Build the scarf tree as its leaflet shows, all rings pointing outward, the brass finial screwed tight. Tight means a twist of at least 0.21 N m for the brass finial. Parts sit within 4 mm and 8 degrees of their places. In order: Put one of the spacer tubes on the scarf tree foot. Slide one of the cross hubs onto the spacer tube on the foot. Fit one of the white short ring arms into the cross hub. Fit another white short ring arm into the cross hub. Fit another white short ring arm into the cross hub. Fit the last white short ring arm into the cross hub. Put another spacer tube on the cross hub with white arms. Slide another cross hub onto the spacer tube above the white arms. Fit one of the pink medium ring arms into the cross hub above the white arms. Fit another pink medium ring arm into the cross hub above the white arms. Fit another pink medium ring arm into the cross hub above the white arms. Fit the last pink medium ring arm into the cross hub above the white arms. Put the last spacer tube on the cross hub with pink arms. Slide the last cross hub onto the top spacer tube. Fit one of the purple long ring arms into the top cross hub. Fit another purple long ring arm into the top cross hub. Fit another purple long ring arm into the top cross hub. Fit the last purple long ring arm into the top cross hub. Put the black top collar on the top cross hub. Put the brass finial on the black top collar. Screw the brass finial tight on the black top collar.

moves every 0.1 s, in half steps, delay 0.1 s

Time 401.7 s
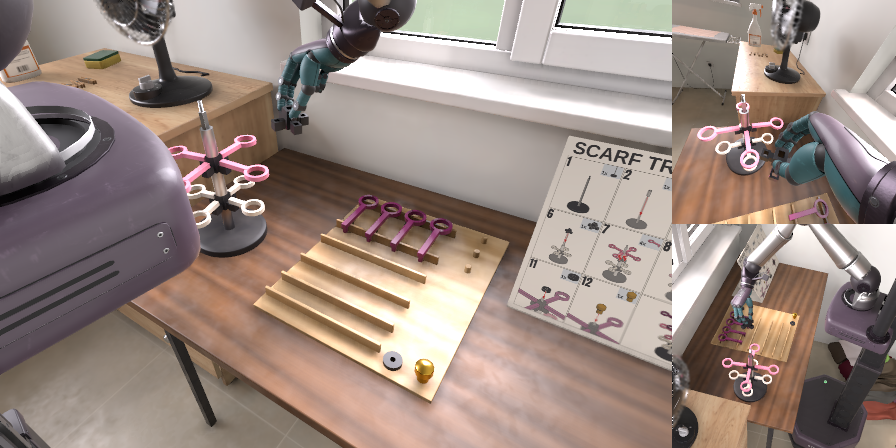C537 R474563422459589483450494586017t514531624i524562626m506563625r490543556l478542551e482449367

R387448561496444491500
R388460550497450492500t503515496
R391472540500456496500
R395482529504464497500e452512527
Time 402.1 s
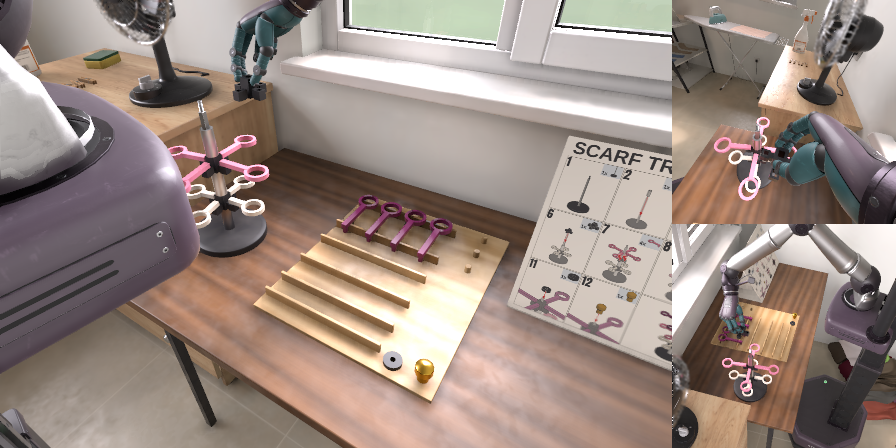C537 R456554433473591467423501564017t514531624i524562626m506563625r490543556l478542551e468449375

R401492521505470498500e459510522
R417498513505478498500e468508515
R435502507504484500500
R461502502
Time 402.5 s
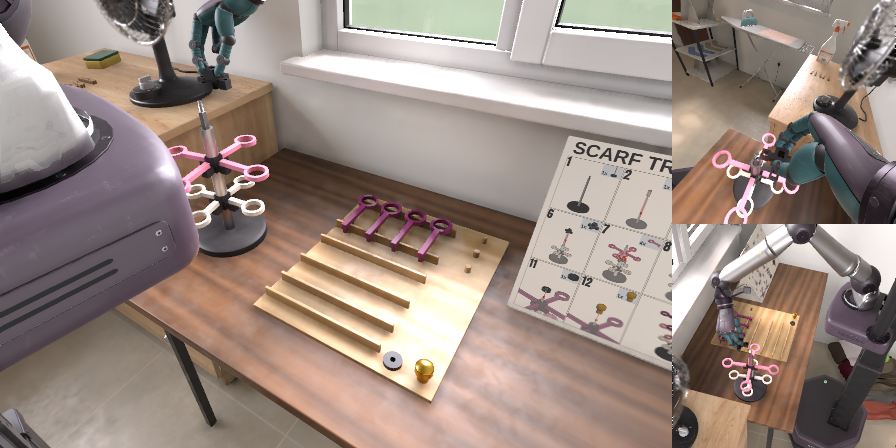C537 R439552437482592464412501547017t515530625i524562626m506563625r490543556l478542551e460451379

R480498499502496501500
hold
hold
hold
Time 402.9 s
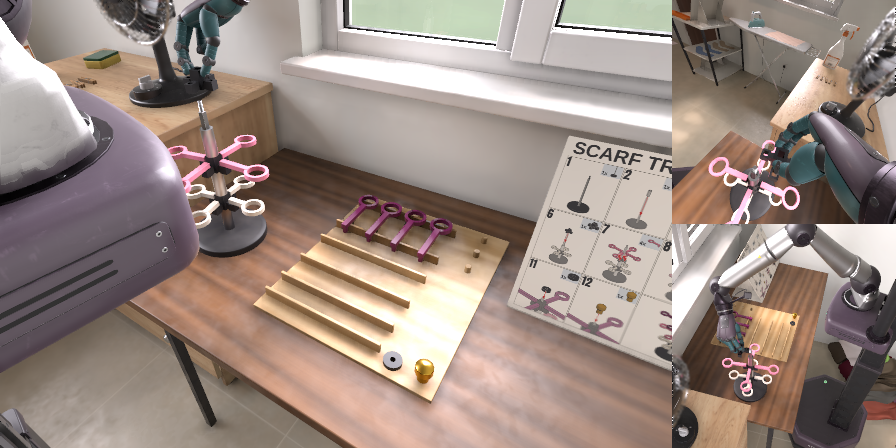C537 R434553438483592464410500544017t515530625i524562626m506563625r490543556l478542551e458451379

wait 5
R502498496
R503498495
hold
hold
hold
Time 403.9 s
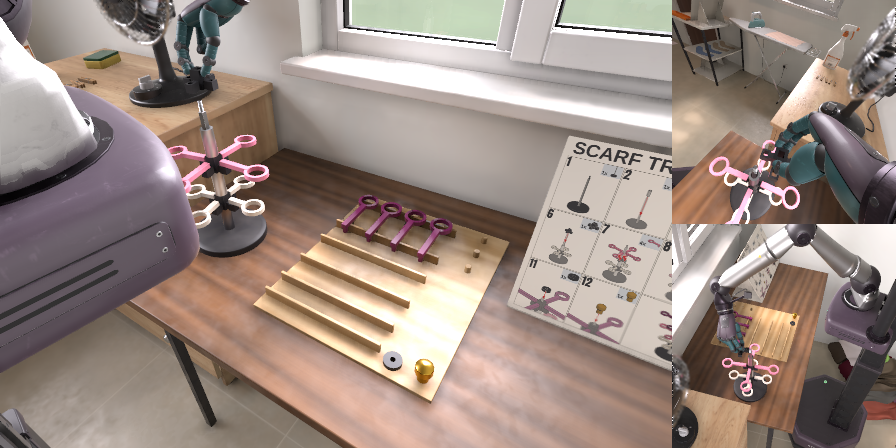C537 R435553438483592465410500544017t515530625i524562626m506563625r490543556l478542551e458451379

hold
R501500480500502500500
R504500462500504500500
R507500447498506499500
R509502444498506499500
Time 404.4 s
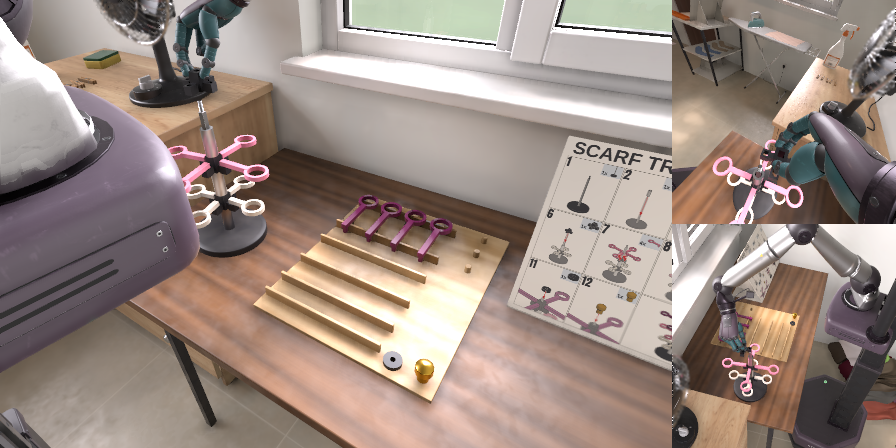C537 R435553435483592465411500545017t515530625i524562626m506563625r490543556l478542551e458450378

R507508456
R503518472500504500500t502516495m500494498
R500522487
R499526493
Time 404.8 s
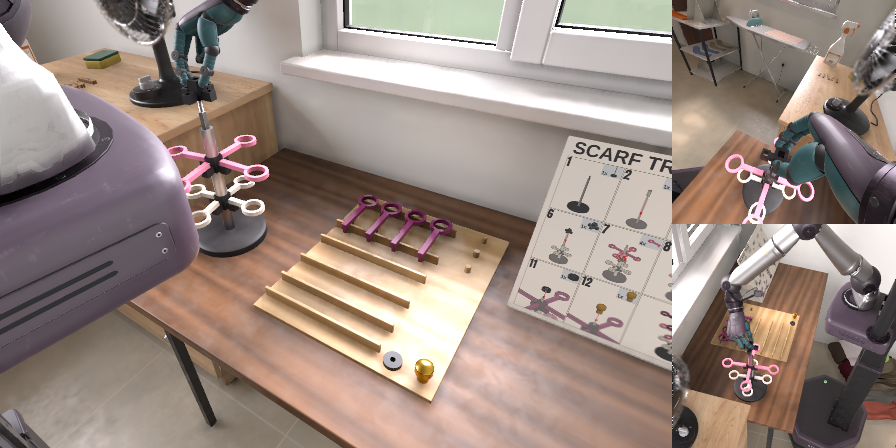C537 R436555428482592465412501547017t515530625i524562626m507563625r490543556l478542551e459446375

R500524496
R500524496
R499524497
R499528497
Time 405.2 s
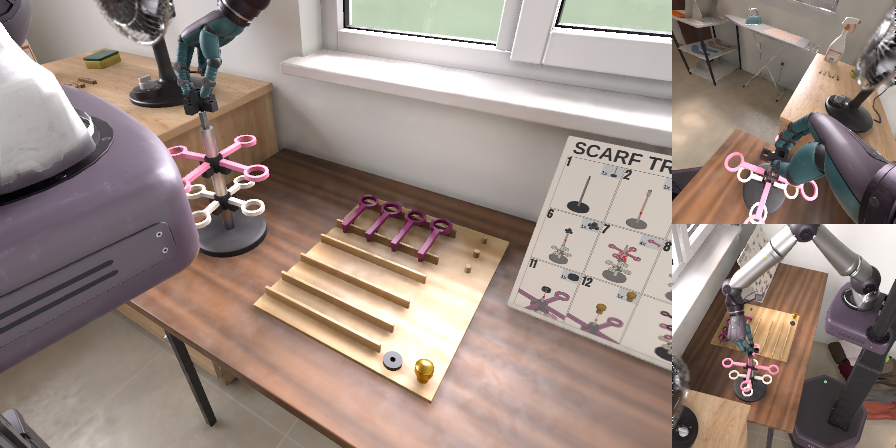C537 R436559428482592465412501548017t514531624i524562626m507563625r490543556l478542551e459448377

R501534498
R502540496
R502538496
R500528496500500500500
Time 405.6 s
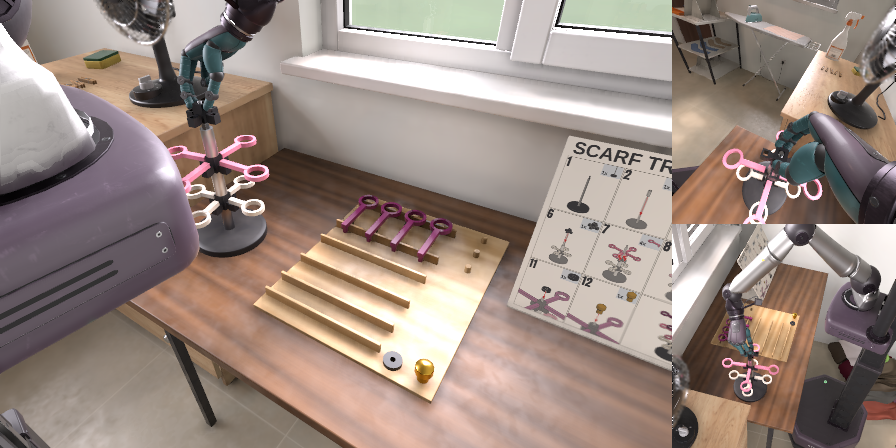C537 R436565428482592465412501548017t515531624i524562626m507563625r490543556l478542551e460452379

hold
hold
R501500498
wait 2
R500500496
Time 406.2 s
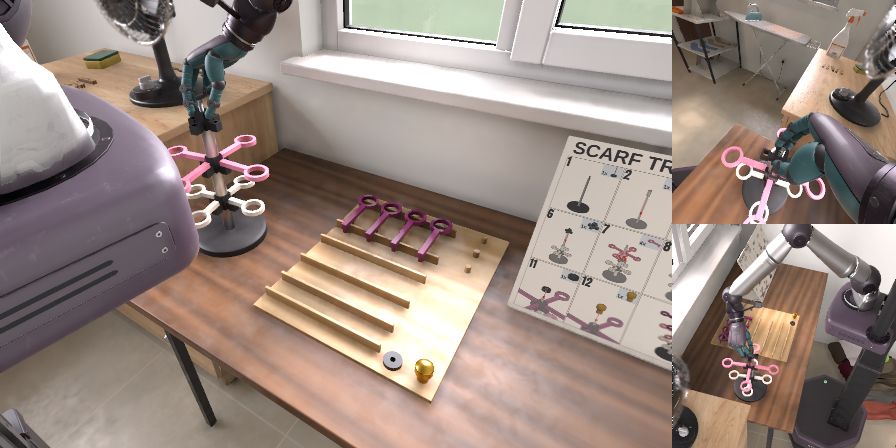C537 R436568428482592464412501548017t515531624i524562626m507563625r490543556l478542551e460454381

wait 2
R500498496t501508498i499495499m499497499
R500496496t500499500i500499500m500499500
R500494496t500498500i500502500m500502500
R501494498t500496500i500504500m501504500
R501494498t500495500i500507500m500506500r500499502l500499501e507500499
R501490498i500506499r500497503l501497503
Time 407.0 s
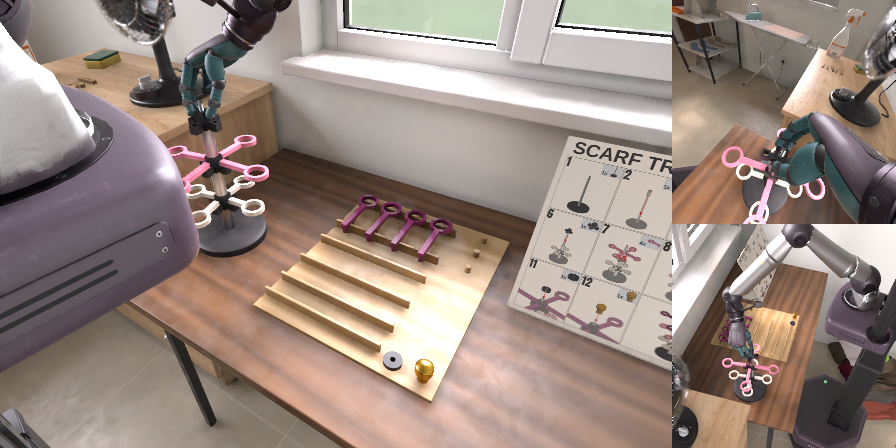C537 R436568428482592464412501548022t514528625i524565626m507566625r490543556l478542551e460454381

R505480507t501498500i500503499m499502500r500498506l500499504
R515468519r500499504l501498504
R540468532505498498500i500499500r500500503l501499506
R566482534512498495500m500499500r500500502l501499504
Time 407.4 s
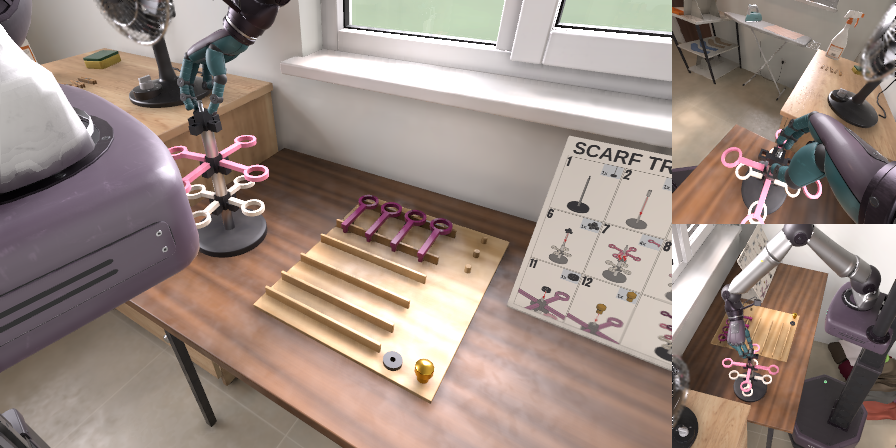C537 R437565429482592464412501548030t515525625i524570625m506570625r490540561l478540555e461453380

R592522514518498491500r500500502l500500503
R607564490524500488500r500500502
R614596480526506489500r500500502l500500501e572540499
R616610486527512491500r500500502e585556501
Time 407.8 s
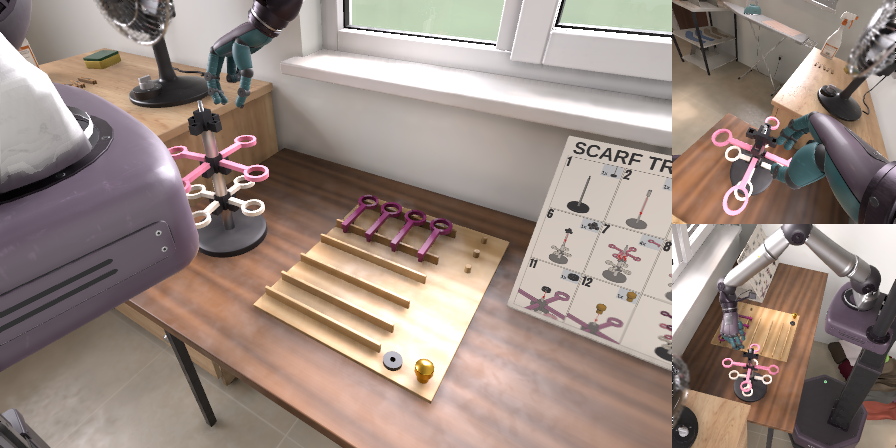C537 R450567433486595472412501547029t515525624i524569625m506569625r490540563l478539559e466455380

R616612488522514493500r500500502e589570501
R618614485518512491500
R618612478516508490500
R617610470515504488500
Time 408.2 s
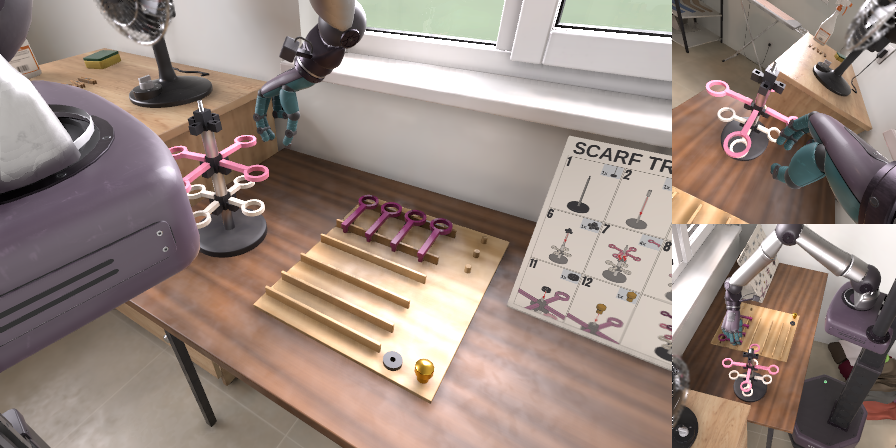C537 R470586432489598486415498553029t515525624i524569625m506569625r490540566l478539559e480465380

R617608466513502489500
R611608465511500488500e566590485
R593608469507500490500
R567602476506500492500
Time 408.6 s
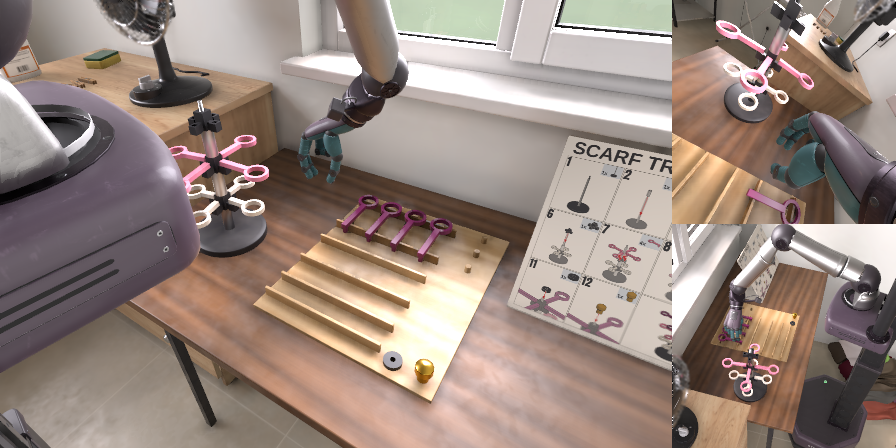C537 R490605427495600493416499554029t515525624i524569625m506569625r490540566l478539559e492480379

R540588484
R519566490
R507540495
hold
